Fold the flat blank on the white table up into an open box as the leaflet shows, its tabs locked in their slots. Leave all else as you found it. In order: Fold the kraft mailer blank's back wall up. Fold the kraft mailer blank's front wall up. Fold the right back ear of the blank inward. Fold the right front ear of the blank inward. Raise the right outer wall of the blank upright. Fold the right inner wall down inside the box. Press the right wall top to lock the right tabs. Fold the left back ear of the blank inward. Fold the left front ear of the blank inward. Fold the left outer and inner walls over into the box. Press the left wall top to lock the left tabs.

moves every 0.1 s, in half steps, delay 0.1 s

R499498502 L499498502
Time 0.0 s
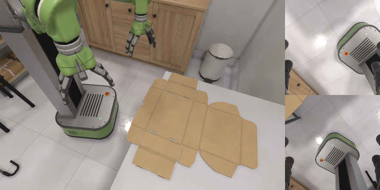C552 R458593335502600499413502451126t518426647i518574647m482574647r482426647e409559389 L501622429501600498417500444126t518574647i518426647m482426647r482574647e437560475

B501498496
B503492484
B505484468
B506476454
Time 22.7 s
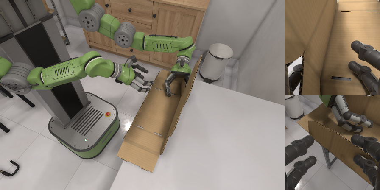C552 R505628379578557526531500405054t518465647i518535647m482543648r482465647e381610360 L542638365479541411405511528053t518535647i518466647m482465647r482535646e481608435

R481500509m500498500
Rm500496499 Li500505499
Rm500495499 Lr500504502
Rm500495499
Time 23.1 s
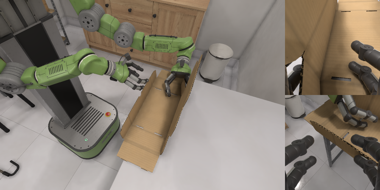C552 R501628381578557526531500405054t518465647i518535647m482541647r482465647e378610360 L542638365479541411405511528053t518535647i518465646m482465647r482535646e481608435

Rm500495499 Li500505500
Rm500496500
R505504497m500497500
R507506496 Lr500504503
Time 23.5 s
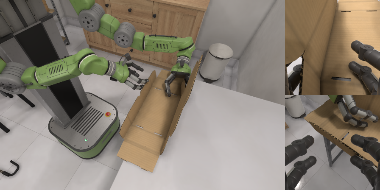C552 R501628381578557526532500405054t518465647i518535647m482536646r482465647e378610360 L542638365479541411405511528054t518535647i518465646m482465647r482535646e481608435

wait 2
Lr500505502
hold
R503502497m500501501
R493480479500494500500
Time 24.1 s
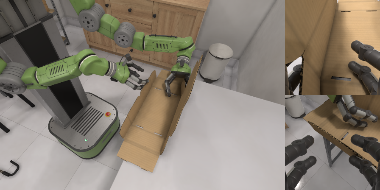C552 R502628381578557526532500405054t518465647i518535647m482534646r482465647e379610360 L542638365479541411405511528054t518535647i518465647m482465647r482535647e481608435

R481454455500486500500
R491458428500480502500 Lr500505502
R509482409500478502500
R523496398500478500500
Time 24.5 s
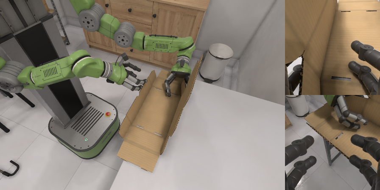C552 R499621370574558534541500409054t518465647i518535647m482535647r482465647e382608360 L542638365479541411405511528054t518535647i518465647m482465647r482534647e481608435

R524500395500478500500 Lr500506502
R523500398500478500500m500500499
R521500400500480502500
R515502400499484502500 Lm500499500
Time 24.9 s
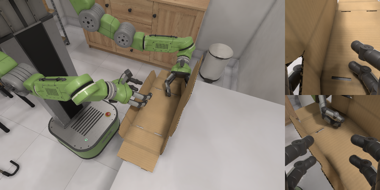C552 R503621349568557546556500417054t518465647i518535647m482535647r482465647e397605351 L542638365479541411405511528054t518535647i518465647m482465647r482535647e481608435

R509504401497486503500
R506506404495488503500
R504508404495490505500 Li500505499
R504508406497492505500
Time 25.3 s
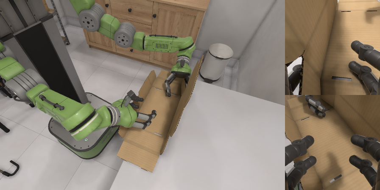C552 R504622325561559553566500425054t518465647i518535647m482535646r482465647e407600338 L542638365479541411405511528054t518535647i518465647m482464647r482535647e481608435

R504506406497490505500
R504506404495490505500
R504506404495490503500 Lm500500499r500505501
R504506404495490503500
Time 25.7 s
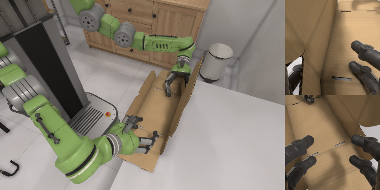C552 R504623307555562556571500429054t518465647i518535647m482535646r482465647e416592323 L542638365479541411405511528053t518535647i518465647m482464647r482535647e481608435

R507508408495492505500 Lm500501500
R520522438497494503500 Lr500505502
R535538475496498501500
R545550497
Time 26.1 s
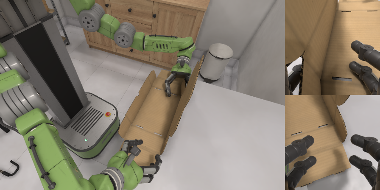C552 R506626291550563559576501434054t518465647i518535647m482535646r482465647e424584311 L542638365479541411405511528053t518535647i518465646m482465646r482536646e481608435

R548550505 Li500504499
R546548536
R538546573 Li500504500
R511532573 Lr500504503
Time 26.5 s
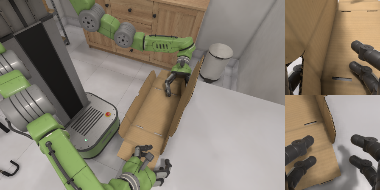C552 R515636296550564558575501434054t518465647i518535647m482535646r482465647e429588314 L543638365479541411405511528053t518535647i518465646m482465646r482536646e481608435

R479512548e465550543 Li500504500
R462502530 Lm500499500
R457502525 Lr500504502
R461502534502494501500
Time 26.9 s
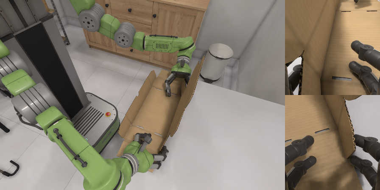C552 R511638306551565557575499433055t518465647i518536647m482535646r482465647e421597323 L542638365479541411405511528054t518535647i518465647m482465646r482535647e481608435

R467502549502486501500i500498500
R482502560500476500500 Lr500504502
R496502561500470500500t500498500i500499500m500502501r500498500
R489490521502486501500t500493500i500505500m500507501r500493500
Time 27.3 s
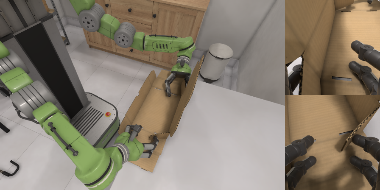C552 R504638317544565562582499443056t518465647i518537647m482535646r482465647e419598328 L542638365479541411405511528054t518535647i518465647m482465646r482535647e481608435

R470476468502508501500t500489500i500511500m500511500r500489500
R456466438500522502500i500512500 Li500504499
R455464435500524500500i500508499
R471476456502516500500i500502500 Lm500500501
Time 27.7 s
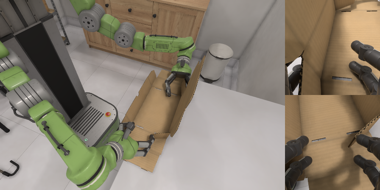C552 R497632310548565559578500437076t518455647i518547647m482545647r482455647e412597327 L542638365479541411405511528054t518535647i518464647m482465646r482535647e481608435

R489492482i500499500 Li500505499
hold
Li500506499m500501500
R502502500
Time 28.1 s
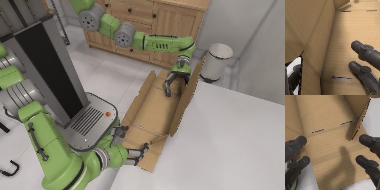C552 R494630306551564558575500434077t518454647i518547647m482546646r482454647e411597326 L542638365479541411405511528054t518535647i518464647m482464647r482535647e481608435

R481506490
R454508480 Li500506499
R441510475 Lm500501499
R441512477
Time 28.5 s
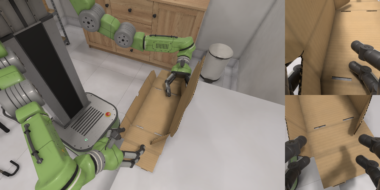C552 R488631304551564557575500434077t518454647i518547647m482546646r482454647e406597327 L542638365478541412405511528054t518535647i518464646m482465647r482535647e481608435

R472530513500500502500
R513550554
R540542548 Lm500499500
R546516512 Li500507499
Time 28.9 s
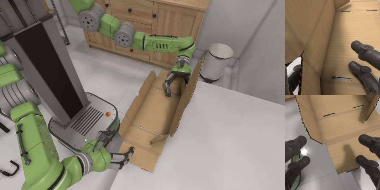C552 R484638309550564558575501434077t518454647i518547647m482546646r482454647e404602331 L542638365479541411405511528054t518535647i518464646m482466646r482535647e481608435

R546500487
R547498482
R553498491498494500500
R560500502498484500500
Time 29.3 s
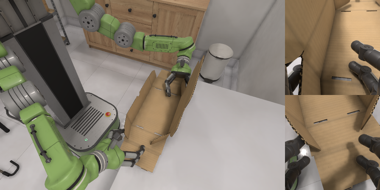C552 R494638307550564558576501435078t518453647i518547647m482546646r482454647e412599326 L542638365479541412405511528054t518535647i518465646m482465646r482535647e481608435

R556500519503478497500
R546500536507476494500 Lm500499501
R536500547509476494500
R534498549509476494500t500499500i500501500m500502500r500498500e540490495 Le488512501
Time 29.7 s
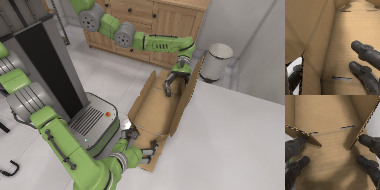C552 R505638314539560570587501451077t518454647i518547647m482546646r482454647e423593321 L542638365479541412405511528054t518535647i518465646m482464647r482535647e481608435

R534498549505484497500t500494499i500505499m500506500r500494499
R532500548t500493499i500506499
R530500548t500494499i500507500m500504500r500496500
R530502548i500506500
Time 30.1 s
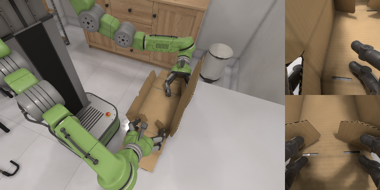C552 R510637323535557574590500457086t518448646i518550646m482551647r482449646e428593323 L542638365479541412405511528054t518535647i518465646m482464647r482536647e481607435

R522502532t500498500 Li500506500m500501500
R509502512 Lm500501499
Rt500500501i500502500
Ri500501500 Li500507499
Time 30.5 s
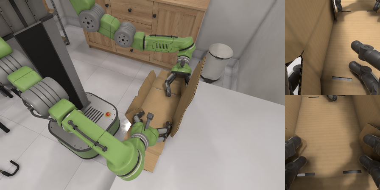C552 R513637328535558574590500457091t518446646i518554646m482551647r482448647e429594326 L542638365479541411405511528054t518535647i518464647m482465647r482536647e481607435

hold
Rt500501500 Lr500503502
R497502488i500499500
R490502476t500501500
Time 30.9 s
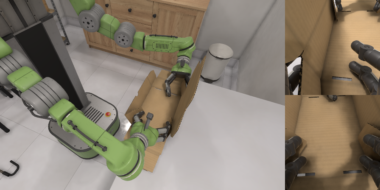C552 R513637328535558574590500457090t518447647i518554647m482551647r482448647e429594325 L542638365479541411405511528054t518535647i518465647m482465646r482536647e481607435

R484502467
R483502465t501501500
R484500467
R484502467 Li500507498
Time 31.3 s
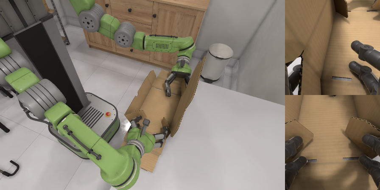C552 R509637320535557574590500457087t519449647i518552647m482551647r482448647e428592322 L542638365479541411405511528054t518535647i518465647m482465646r482536647e481607435

R484502467 Lm500499500
R486500466t499500500i500499500
R491502478
Lm500500501
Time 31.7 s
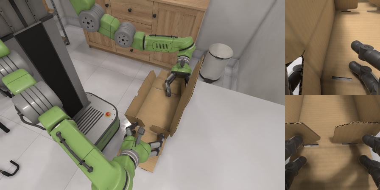C552 R506637314535557574590500457087t519449647i518552647m482551647r482448647e427591318 L542638365479541411405511528053t518535647i518465646m482465646r482535647e481607435

hold
Lr500502502
Li500506499
hold
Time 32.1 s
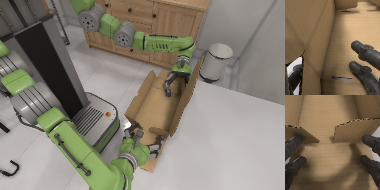C552 R506637314535558574590500457087t518449647i518552647m482551647r482448647e427591318 L542638365479541411405511528053t518535647i518465646m482465647r482535647e481607435

R502500500
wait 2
R480490470 L492536500500500492500i500506500m500500499
R460480444503502503500t500502500i500497500m500497500r500502500 L490536502499500488500
R457482457512514518500t500505500i500495500m500495500r500504500e478494478 L490534502498500484500
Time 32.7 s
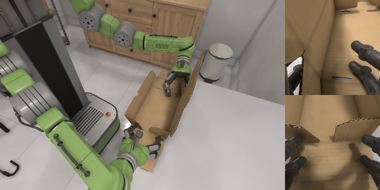C552 R501635308535557574590501456086t518449647i518551647m482551647r482449647e425588315 L542638365479541411405513528054t518535647i518465647m482465647r482535647e480608435

R462492487524524533500i500495500m500495500r500504500e476506495 L490534500498500484500i500506499
R466498504528530541500i500495500m500495500r500505500e476514504
R468496506531532542500t500502500i500495500m500495500r500505500e475514506
R468498506531532542500e473510507 L494536501501500494500e488520501
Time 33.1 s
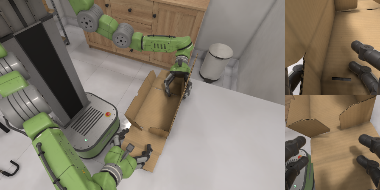C552 R493633307537552577574534442075t518454647i518545647m482545647r482454647e420591315 L542638365481540410406518528053t518535647i518465647m482465646r482535647e479609436

R468498504530530540500t500502500r500503500e473510508
R466498504531530542500t500502500e473508508 Le488518501
R468498504531530542500t500501500i500496500m500496500r500503500e472506511 Le488516501
R468498506531532542500t500509500i500486499m500486499r500514499e470506513 Le488518501
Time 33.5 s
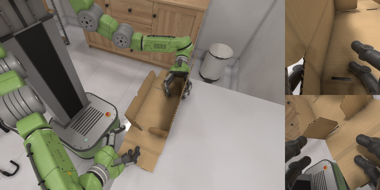C552 R485632307540547579544565439071t518456647i518543647m482543647r482457647e413593317 L542638365481540410406518528053t518535647i518465647m482465646r482535647e478610436

R468498506531532542500t500501500i500501500m500501500r500501500e469504516 Le488518501
R466498504531530542500i500504500m500504500r500498500e469506516 Lm500500501r500504502e488518501
R466498506531530542500t500497500r500493500
R468496506531532542500e468504520
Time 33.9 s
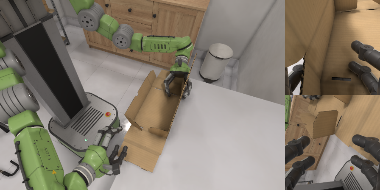C552 R478631308545542578506586450068t518457647i518542647m482542647r482459647e406594322 L542638365481540410406518528053t518535647i518465647m482464647r482535647e478611436

R470500505530528538500i500501500m500501500e472508519 Li500505498m500501500e488514501
R481522505518518524500
R496546507
R502558508 Li500505499
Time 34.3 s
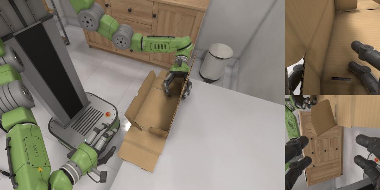C552 R473633309549541577484591462069t518457647i518543647m482543646r482457646e402597325 L542638365481540410406518528054t518535647i518465646m482465647r482534647e478611436

R507554504 Le492502502
R534532494500500500500 Lr500505501
R558504484
R546468485
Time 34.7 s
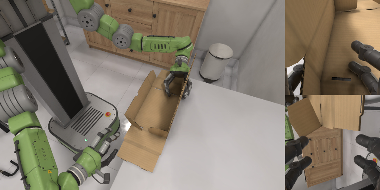C552 R477642309549540578484592463069t518457647i518543647m482543646r482457646e406599321 L542638365482540410406519528054t518535647i518465646m482465647r482534646e478610436

R519442495 Lr500505502
R508428508502502500500e496480509 Li500504500m500500499
R510428516509500496500
R519436528520500491500
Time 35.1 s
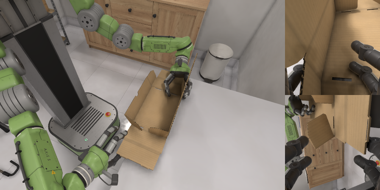C552 R482627309550537578485593465072t518457647i518545647m482543646r482457646e407594322 L542638365482540410406519528054t518535647i518465646m482465646r482535646e478610436

R524446540530500487500e503506512
R526466547537498485500i500497500e503526514 Le490510500
R524484548543498481500i500496500
R520502542545498481500e508532508 Lr500505503
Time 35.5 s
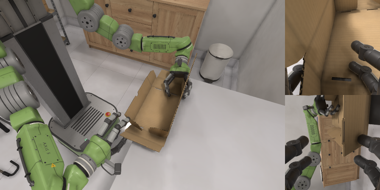C552 R486618317551516584494599486071t518457647i518544646m482543646r482457646e407597325 L542638365482540410406518528054t518535647i518465647m482465646r482535646e478610436

R515516536541498484500e512536505 Lm500500501e492510500
R507524529528500489500e504532509
R500532525513504495500
R496544526499512502500i500505501 Lr500505502
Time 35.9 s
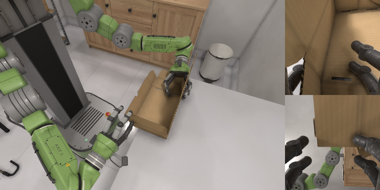C552 R488621324552489585504599510064t518457647i518538646m482543646r482457646e408604327 L542638365482540410406518528054t518535647i518465647m482465647r482535647e478610436

R499546523489520507500i500505501
R503536520487526507500i500506501
R504518516491528506500i500506501
R504508509495518503500i500507501 Lr500506502
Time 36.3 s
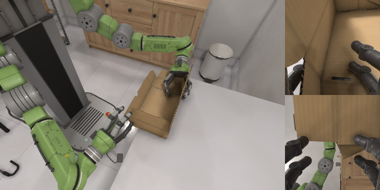C552 R487628328564497576502600503066t518457647i518539646m482543646r482457646e398609338 L542638365481540410406518528054t518535647i518465647m482465647r482535647e478610436

hold
Ri500508500 L496538499
R505504503502500501500i500508500
Ri500508500
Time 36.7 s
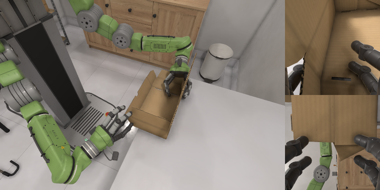C552 R487629328569498572501600501068t518457647i518542646m482543646r482457646e397609340 L542638365482540410406519528054t518535647i518465647m482465647r482535647e478610436

Ri500507500 Lr500507502
R509502502i500506501
R522494499495498503500 Lm500500499
R536486495487498507500i500502501m500499500r500501500
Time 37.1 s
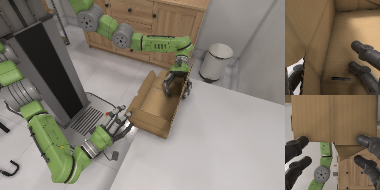C552 R488629328569499572500600501071t518457647i518544646m482543646r482457646e397609339 L542638365482540410406519528054t518535647i518465647m482465647r482534647e478610436

R532486505474500512500t500505500i500492500m500493500r500507500
R522490513463502515500t500511499i500480498m500484498r500516498
R517494519457502517500t500519497i500468495m500472495r500526495
R515494519455502517500t500519496i500468494m500471494r500526494
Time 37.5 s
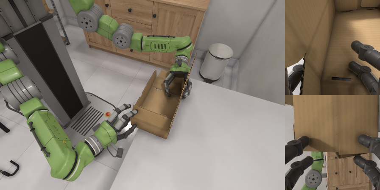C552 R492627329568521570490597480061t518463646i518540646m482538646r482466646e397605342 L542638365482540410406519528054t518535647i518465647m482465646r482535647e478610436

R515496519457502517500t500509498i500482497m500486497r500510498 Lr500508501
R515500519459502516500t500499501i500494500m500501501r500495502
R517504521459500516500t500493502i500501501m500510503r500487504 Lm500500501
R517506521461498518500t500491502i500502501m500511503r500487503 Lr500508502
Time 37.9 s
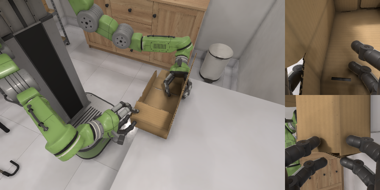C552 R493627331565550557478584451037t518475644i518528644m482520643r482479644e395603347 L542638365482540410406519528054t518535647i518465647m482465646r482535646e478610436

R514508517468492520500t500492502i500503502m500511503r500490502e519490504
R512512514473484525500t500493501i500505501m500512502r500491501e536494489 Le488512501
R509512510476480528500t500494501i500506501m500511501r500492501e548486484 Lr500509502
R506510507476480530500t500495501e552476485 Lr500509503
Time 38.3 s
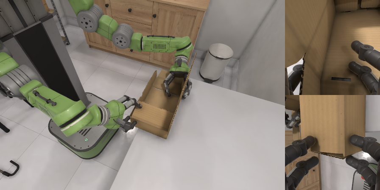C552 R494629334552572546471566431054t518465646i518535646m482532646r482467646e401600346 L542638365482540410406519527054t518535647i518465647m482465647r482535646e478610436

R503508505476480530500i500503501
R503510505476480530500t500502500m500497500r500503500
R503512505474488527500t500505500r500505500
R505516503470496522500m500495501
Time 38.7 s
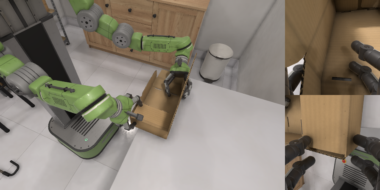C552 R493630335529588538469547417060t519462647i518539647m482536646r482464647e410594345 L542638365482540410406519527053t518535647i518465647m482465647r482535646e478609436

R504518501468500520500t500505500
R502520501467502518500t500514497i500478496m500481496r500520495
R504522501467502518500t500525493i500463489m500467488r500533488
R504520501469500518500t500518495i500474493m500477492r500524492
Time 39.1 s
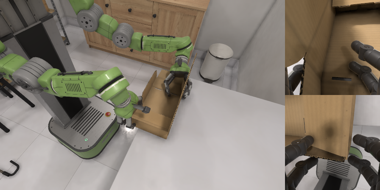C552 R493634335516597517464521409046t519470646i518532646m482525645r482476645e414593349 L542638365482540410406519527053t518535647i518465647m482465647r482535647e478609436

R504522499477504514500t500515497i500477494m500486496r500514496 Lm500501499
R503526497481506509500t500508499i500478494r500504501
R503528495487504507500t500511498i500476493m500493499r500507499
R503524497491502506500t500511497i500476493m500490497r500510497
